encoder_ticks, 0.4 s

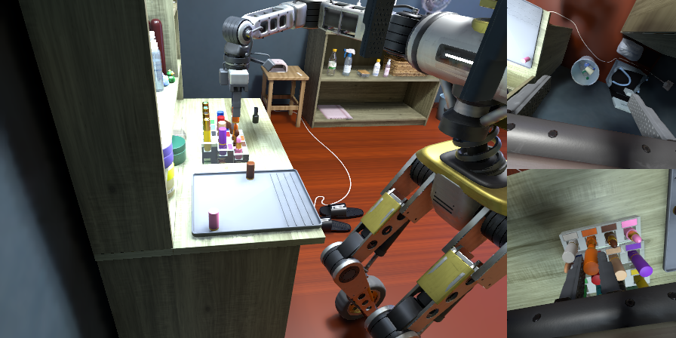R joints 100 71 -105 100 -88 84 -141, 426 -375 112, 1 0 -100, 18 98 0, 19. L joints 134 37 -106 72 -60 111 -144, 460 241 407, 0 0 -100, 0 100 0, 110. Torso joints 332. Base. Camera 680 458 469, -30 -79 -53, -94 33 5
3189,2854,850,3191,1049,2999,447,19,3571,2464,837,2871,1368,3306,412,110,332,0,0,2048

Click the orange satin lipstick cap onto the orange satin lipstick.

3158,2852,841,3189,1033,2963,450,9,3571,2464,837,2870,1368,3306,412,110,332,0,0,2048
